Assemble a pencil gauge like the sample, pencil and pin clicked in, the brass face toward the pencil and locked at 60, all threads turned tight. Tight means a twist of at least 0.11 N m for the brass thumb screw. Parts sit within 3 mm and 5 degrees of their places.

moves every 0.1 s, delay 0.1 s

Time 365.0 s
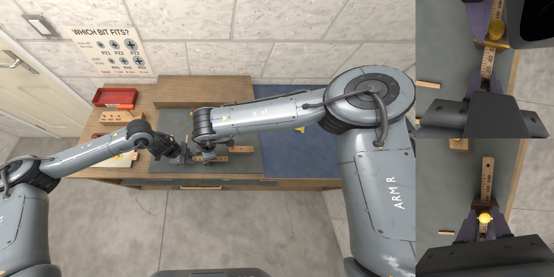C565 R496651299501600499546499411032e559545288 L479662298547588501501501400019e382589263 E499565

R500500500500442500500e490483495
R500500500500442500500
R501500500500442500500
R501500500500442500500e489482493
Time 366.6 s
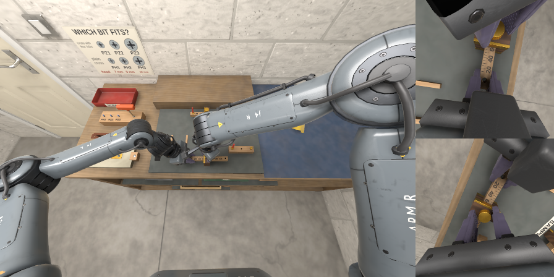C565 R496651299500600500416500554032e549529282 L479662298547588501501501400019e382589263 E499565

R500500500500452500500
R500500499500465500500
R500500500500481500500
hold
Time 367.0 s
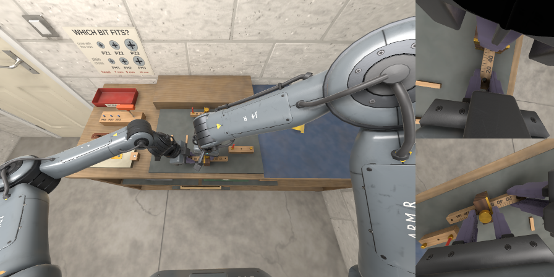C565 R496651299500600500401500512023e545526279 L479662298547588501501501400019e382589263 E499565

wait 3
R500500500500500500495
hold
hold
R500500500500514500500
R500500500500529500500
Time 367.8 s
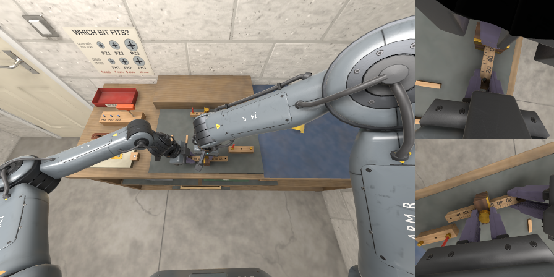C565 R496651299500600500402500521023e546527280 L479662298547588501501501400019e382589263 E499565

R500500500500543500500e519518511
R500500500500553500500
R500500500500557500500
R500500500500558500500
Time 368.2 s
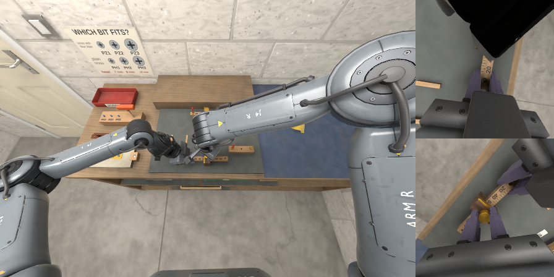C565 R496651299500600500443500582023e553534284 L479662298547588501501501400019e382589263 E499565

R500500500500558500500
R500500500500558500500
R500500500500558500500
R500500500500558500500
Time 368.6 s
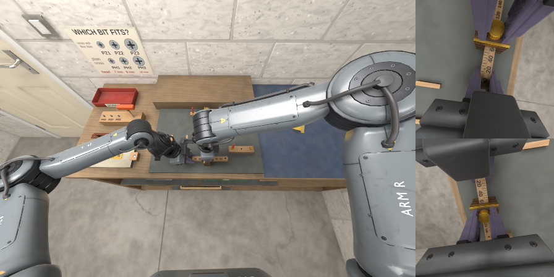C565 R496651299500600500517500598023e558542287 L479662298547588501501501400019e382589263 E499565

R500500500500558500500e507512503
R500500500500558500500
R500500500500558499500e505512503
R500500500500558499500e502509502
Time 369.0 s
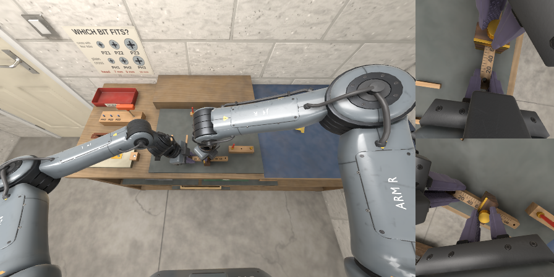C565 R496651299500600500587500549023e561548289 L479661298547588501501501400019e382589263 E499565

R500500501500558500500
R500500501500558500500
R500500500500558500500e504512502
R500500500500558500500e499501500
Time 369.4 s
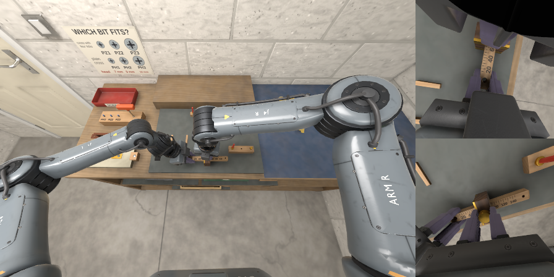C565 R496651299500600500593500463023e563553289 L479662298547588501501501400019e382589263 E499565

R500500500500558500500e497495499
R500500500500558500500
R500500500500558500500e499501500
R500500500500558500500e498499500
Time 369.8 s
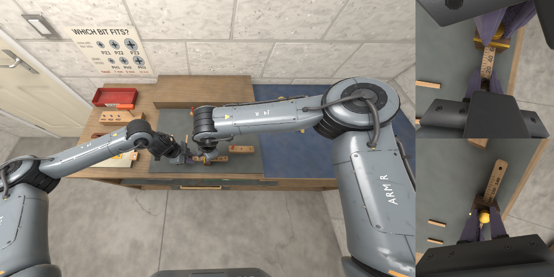C565 R496651299500600500529500404023e563553289 L479661298547588501501501400019e382589263 E499565

R500500500499558500500e499498500
R500500500499558500500e500501500
R500500500500559500500e500501500
R500500500500557500510e500501500
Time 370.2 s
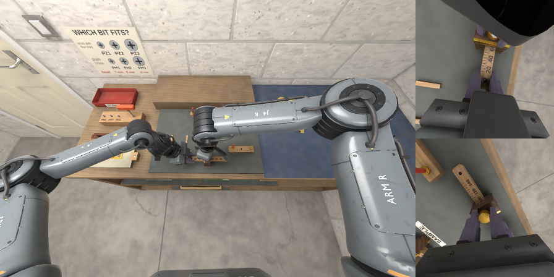C565 R496651299500600500444500417023e563553289 L479662298547588501501501400019e382589263 E499565

R500500500500547500500
R500500500500533500500
R500500500500506500500
R500500500499478500500e497492499
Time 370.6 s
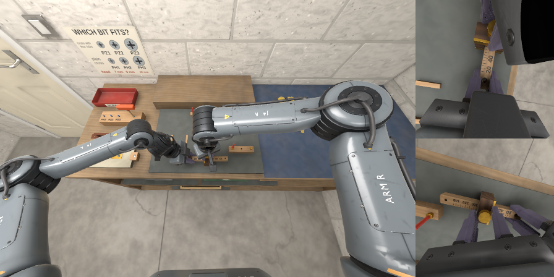C565 R496651299500600500408500460033e564555290 L479662298547588501501501400019e382589263 E499565

R500500500499458500500
R500500500500447500500
R500500499500443500500e495486498
R500500500500442500500
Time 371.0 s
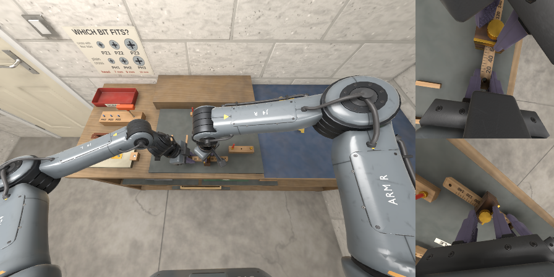C565 R496651299501600500460500409033e561550289 L479662298547588501501501400019e382589263 E499565

R500500500500442501500e494483496
R500500500500442501500
R500499500500442500500
R500500500500441500500e490483495
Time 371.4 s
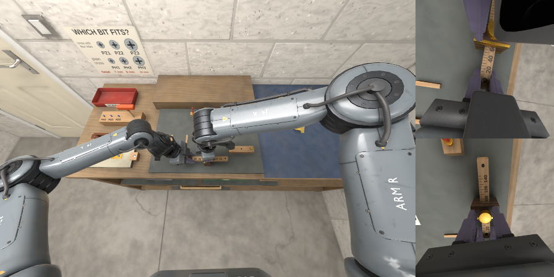C565 R496651299500600500546500411033e559543287 L479662298547588501501501400019e382589263 E499565

R500500499500442500500
R500500500500442500500
R500500500500442500500e489484494
R500500500500442500500
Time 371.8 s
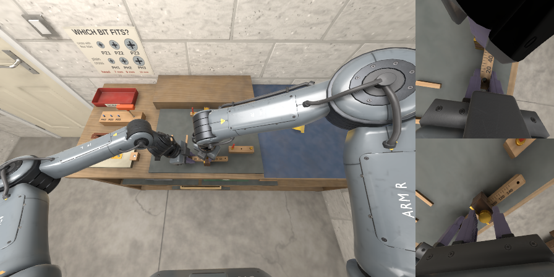C565 R496651299500600500598500480033e554535285 L479662298547588501501501400019e382589263 E499565

R500500500500442500500
R500500500500442500500
R500500500500442500500e494491495
R500500500500442500500e501499499
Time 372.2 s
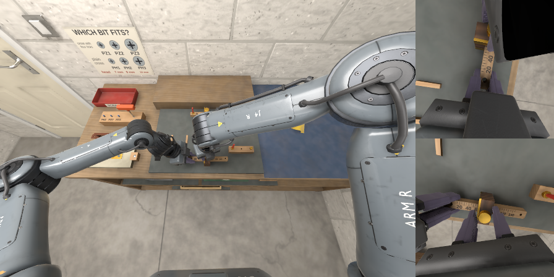C565 R496651299500600500577500564033e549530282 L479662298547588501501501400019e382589263 E499565

R500500500500442500500e501499500
R500500500499442500500e500499500
R500500500499442500500e502501501
R500500500500442500500e500499499
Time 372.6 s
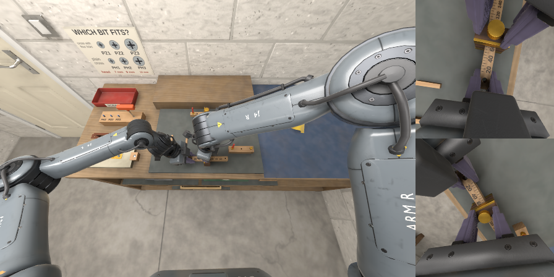C565 R496651299500600500510500599033e550531282 L479662298547588501501501400019e382589263 E499565

R500499500500442501500e500498499
R500500499500442500500e502500501
R500500500500442500500e499499500
R500500500500443500485
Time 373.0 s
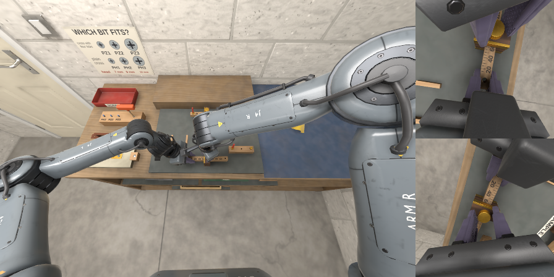C565 R496651299500600500429500571033e549530282 L479662298547588501501501400019e382589263 E499565

R501500500500453500500
R501501500500465500500
R500500500500481500500
R500500500500494500500
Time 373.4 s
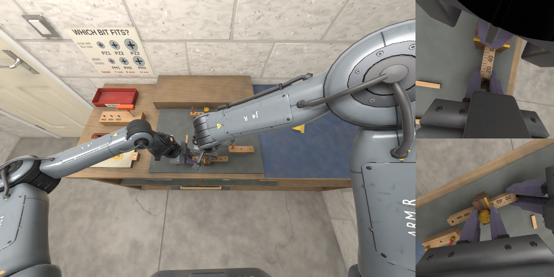C565 R496651299500600500401500513023e546527280 L479662298547588501501501400019e382589263 E499565

hold
hold
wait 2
R500500500500514500500
R500500500500529500500
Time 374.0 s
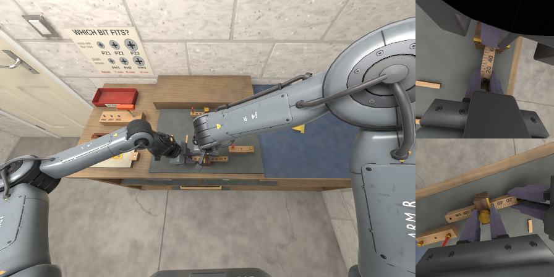C565 R496651299500600500401500515022e547528280 L479662298547588501501501400019e382589263 E499565

R500500500500543500500e518519511
R500500500500553500500
R500500500500557500500
R500500500500558500500
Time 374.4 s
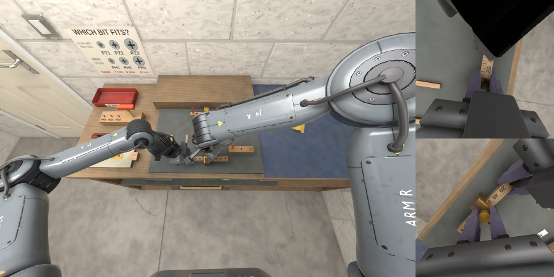C565 R496651299501600500443500582022e553535284 L479662298547588501501501400019e382589263 E499565

R500500500500558500500
R500500500500558500500
R500500500500558500500
R500500500500558500500e508514504
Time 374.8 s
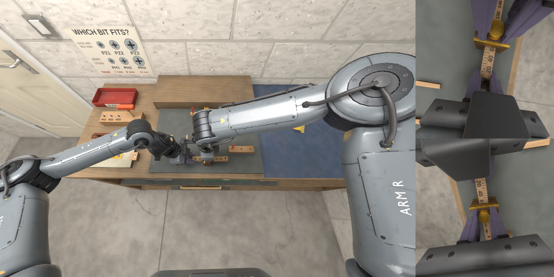C565 R496651299501600500517500599022e558543287 L479662298547588501501501400019e382589263 E499565

R499500500500558500500
R499500500500558500500
R500500500500558500500e505510502
R500500500500558500500
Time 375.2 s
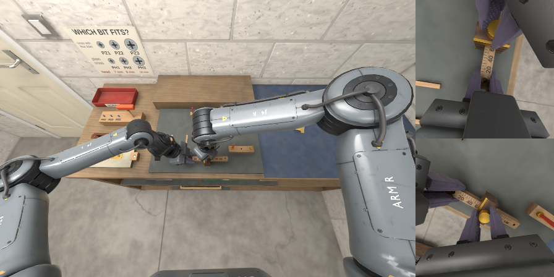C565 R496651299500600500587500549022e561548289 L479662298547588501501501400019e382589263 E499565

R500500500500558500500e505511502
R500500500500558500500
R500500500500558500500e502509501
R500500500500558500500e500503500
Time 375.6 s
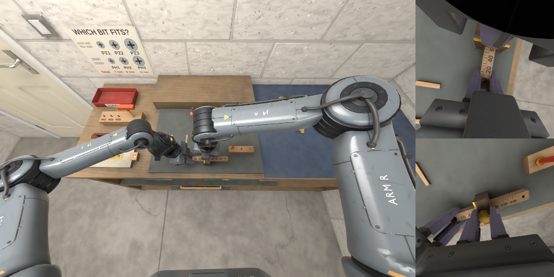C565 R496651299500600500593500463022e563553289 L479662298547588501501501400019e382589263 E499565

R500500500500558500500e499499500
R500500500500559500500e499500500
R500500500500558500500e500500500
R500500500500558500500e499502500
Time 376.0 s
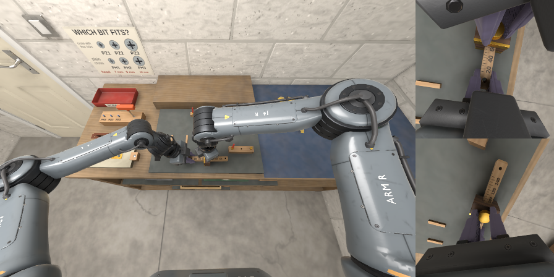C565 R496651299500600500518500402022e563553289 L479662298547588501501501400019e382589263 E499565

R500500500500558500500e499499500
R500500500500558500500e500501500
R500500500500558500500e500499500
R500500500499557500510e500501500
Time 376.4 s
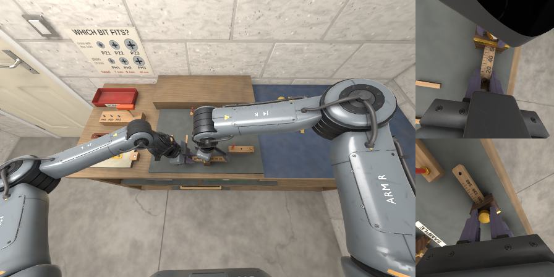C565 R496651299500600500444500417022e563553289 L479662298547588501501501400019e382589263 E499565

R500500500499547500500
R500500500500533500500
R500500500500506500500
R500500500500479500500
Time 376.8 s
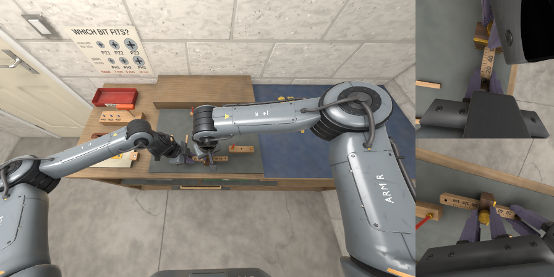C565 R496651299500600500407500463024e564555290 L479661298547588501501501400019e382589263 E499565

R500500500500458500500e496488499
R500500500500446500500
R500500500500443500500e493483497
R500501499499442500500
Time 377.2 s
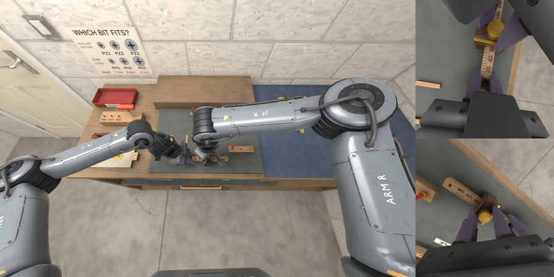C565 R496652299500600500460500409032e561550289 L479662298547588501500501400019e382589263 E499565

R500500500500442500500
R500499500500442501500e493484496
R500500500500442500500
R500500500500442500500
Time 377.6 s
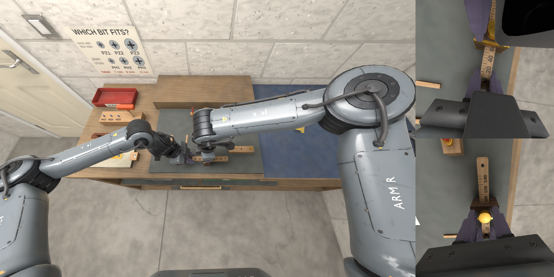C565 R496651299500600500546500411032e558543287 L479662298547588501501501400019e382589263 E499565

R499500500500442500500e490484495
R500500500500442500500
R500500500500442500500e490484494
R500500500499442500500
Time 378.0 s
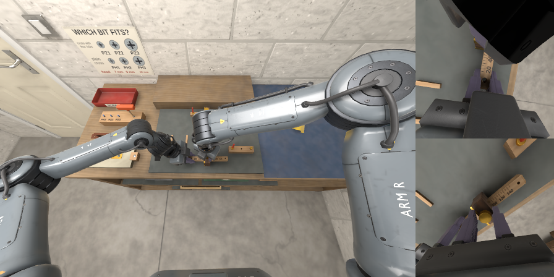C565 R496652299500600500598500480032e554536285 L479662298547588501501501400019e382589263 E499565

R500499500500442500500e487483492
R500500500500442500500
R501500500500442500500e495494497
R501500500500442501500e502500500
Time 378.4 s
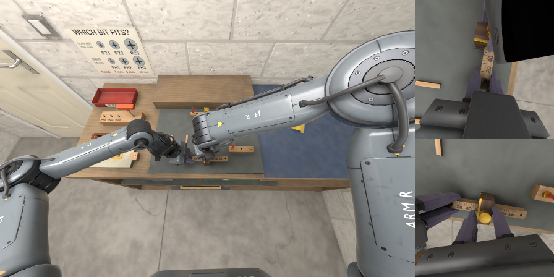C565 R496652299501600500584499555032e550531282 L479662298547588501501501400019e382589263 E499565

R500500500500442501500e501500500
R500500500500442500500e500501500
R500500500500442500500e499500500
R500500500500442500500e498498499
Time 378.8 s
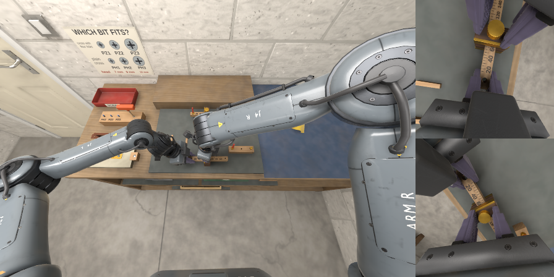C565 R496651299500600500510500600032e550531282 L479662298547588501501501400019e382589263 E499565

R500499500500442500500e500501500
R500500499500442500500e500500500
R500500500500442500500e499499500
R500500500500443500485
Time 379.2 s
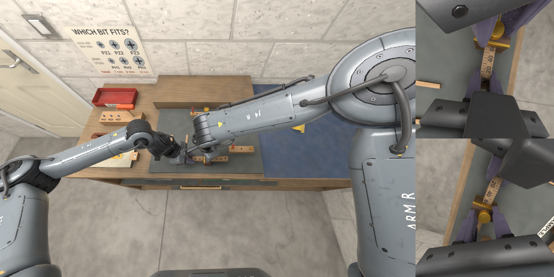C565 R496652299500600500429500571032e549530282 L479662298547588501501501400019e382589263 E499565

R500500500500453500500
R500500500500465500500
R500500500500481500500
hold
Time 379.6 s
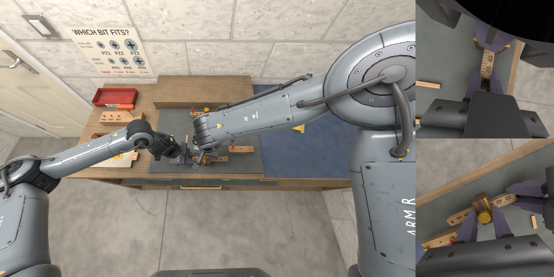C565 R496652299500600500401500514024e546527280 L479662298547588501501501400019e382589263 E499565

hold
hold
hold
R500500500500513500500
R500500500500529500500
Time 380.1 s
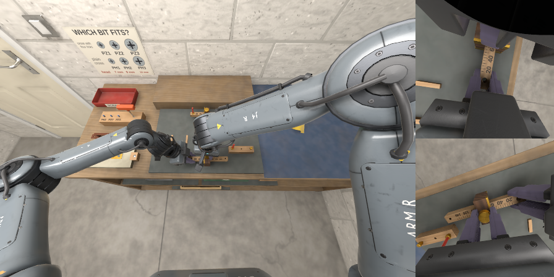C565 R496652299500600500402500520023e547528280 L479662298547588501501501400019e382589263 E499565

R500500500499543500500e517519511
R500500500499553500500
R500500500500557500500
R500500500500558500500
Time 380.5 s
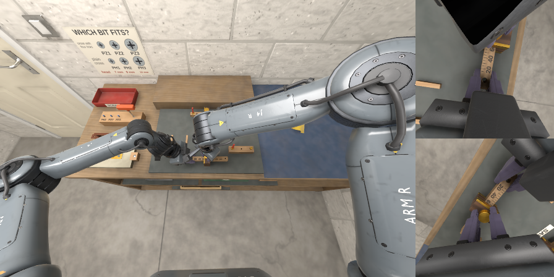C565 R496652299500600500443500582022e554536285 L479662298547588501501501400019e382589263 E499565

R500500500500558500500
R500500500500558500500
R499500500500558500500
R499500500500558500500
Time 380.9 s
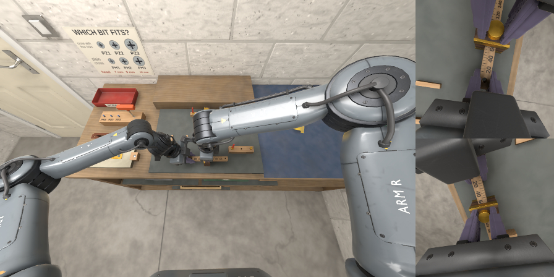C565 R496652299500600500538500592023e559543287 L479662298547588501501501400019e382589263 E499565

R499500500500558500500
R499500500500558501500e508514503
R500500500500558501500e504507501
R500500501500558500500
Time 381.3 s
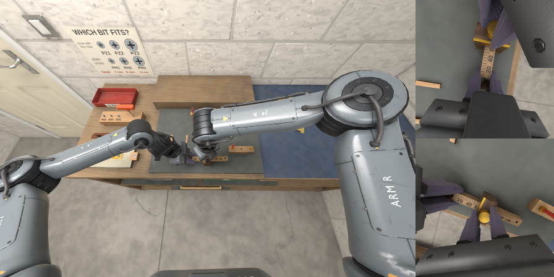C565 R496652299500600500592500539023e561549289 L479662298547588501501501400019e382589263 E499565

R499500501500558500500
R500500500500558500500
R500500500500558500500e503507501
R500500500500558500500e501498500
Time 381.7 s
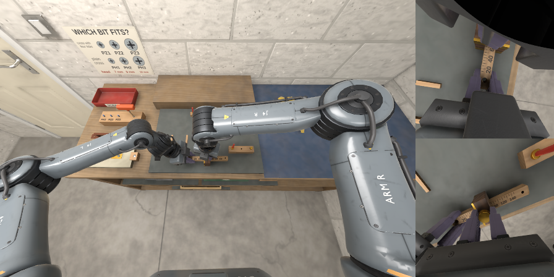C565 R496652299500600500582500443023e563554290 L479662298547588501501501400019e382589263 E499565

R500500500500558500500e501499500
R500500500500558500500e500498500
R500500500500558500500e499499500
R500500500500558500500e500501500
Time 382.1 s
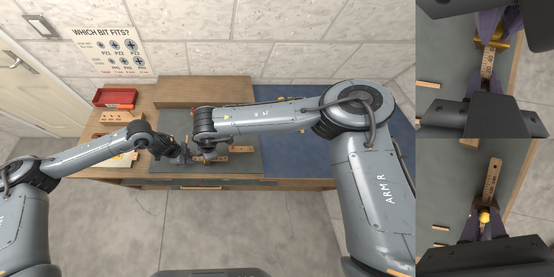C565 R496652299500600500519500402023e563554290 L479662298547588501501501400019e382589263 E499565

R500500500500559500500e501501500
R500500500500559500500e501501500
R500500500500558500500e500498500
R500500500500556500510
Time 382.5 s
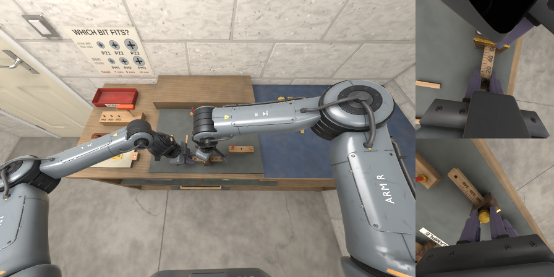C565 R496652299500600500435500424023e563554290 L479662298547588501501501400019e382589263 E499565

R500500500500547500500e503508501
R500500500500533500500
R500500500500505500500
R500501500500478500500
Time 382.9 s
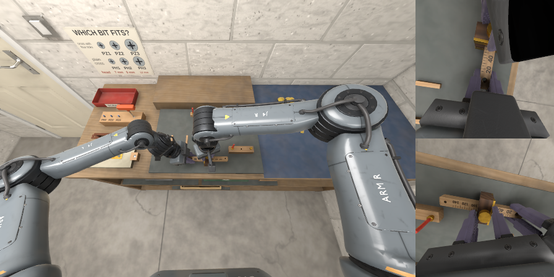C565 R496652299500600500409500460033e564557290 L479662298547588501501501400019e382589263 E499565

R500500500500459500500e495487498
R500500500500447500500
R500500500500442500500
R500500499499442500500e494486498
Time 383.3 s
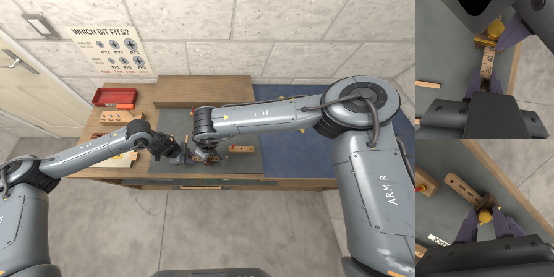C565 R496652299500600500460500408033e562551289 L479661298547588501501501400019e382589263 E499565

R500500500500442500500
R500500500500442500500e492483496
R500500499500442500500
R500499500500442500500
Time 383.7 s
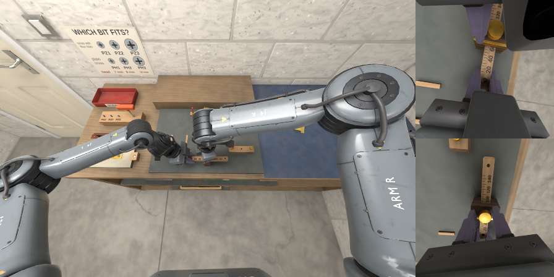C565 R496652299500600500555500417033e559544287 L479661298547588501501501400019e382589263 E499565

R500500500500442500500e491483495
R500500500500442500500
R500500500500442500500e490483494
R500500500500442500500
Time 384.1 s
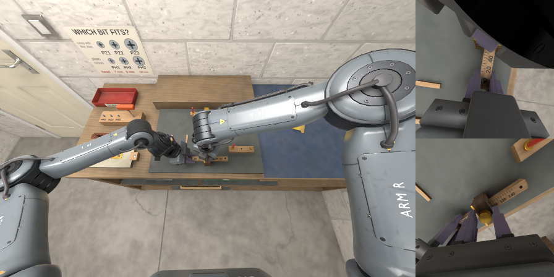C565 R496652299500600500598500480033e554537285 L479662298547588501501501400019e382589263 E499565

R500500500500442500500e489484493
R500500500499442500500
R500500500499442500500e495492496
R500500500500442501500e498496498
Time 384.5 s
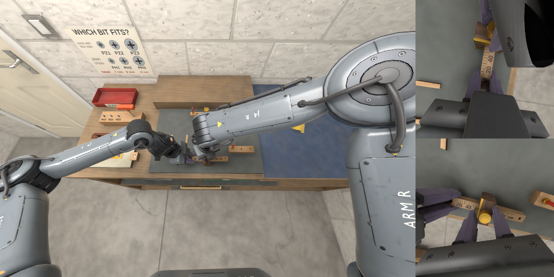C565 R496652299501600500577500564033e550531282 L479662298547588501501501400019e382589263 E499565

R501500500500442501500e500498499
R500499500500442500500e502501501
R500500500500442500500
R500500500500442500500e499499499
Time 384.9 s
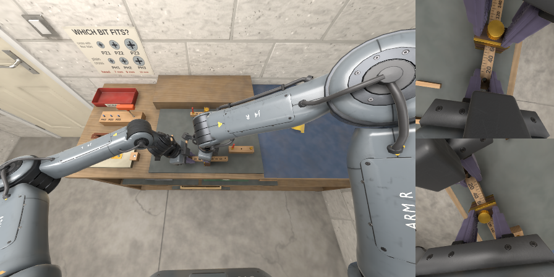C565 R496652299500600500499500600033e549530282 L479662298547588501501501400019e382589263 E499565

R500500500500442500500e502502501
R500500499500442500500e500500500
R500500500500441500500e500499500
R500500500500443500479
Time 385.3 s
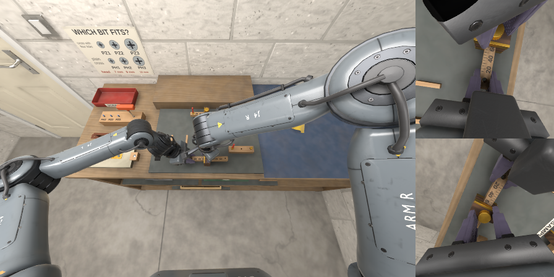C565 R496652299500600500421500562033e549531282 L479662298547588501501501400019e382589263 E499565

R500500500500453500500
R500500500500465500500
R500500500499481500500
hold
